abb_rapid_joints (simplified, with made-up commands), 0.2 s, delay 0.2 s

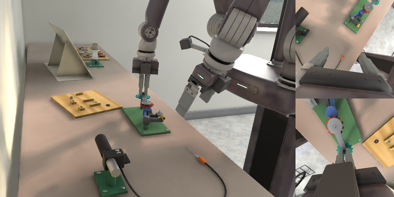R joints 7 12 41 109 1 16 -80, 355 -225 82, 1 0 -100, 95 -31 1, 9. L joints 8 -1 37 116 48 36 68, 350 132 171, 8 -42 -90, -90 -43 13, 94. Torso joints 750. Base. Camera 718 709 419, -36 -87 -34, -93 35 7
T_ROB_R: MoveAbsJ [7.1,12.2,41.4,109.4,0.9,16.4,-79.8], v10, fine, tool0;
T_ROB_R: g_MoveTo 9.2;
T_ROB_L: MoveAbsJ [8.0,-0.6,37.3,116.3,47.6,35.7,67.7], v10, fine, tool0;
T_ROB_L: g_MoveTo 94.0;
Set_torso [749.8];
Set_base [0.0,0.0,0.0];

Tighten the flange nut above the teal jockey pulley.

T_ROB_R: MoveAbsJ [7.1,12.5,41.0,109.6,0.6,16.5,-28.7], v10, fine, tool0;
T_ROB_R: g_MoveTo 0.1;
Set_base [0.2,0.0,0.0];
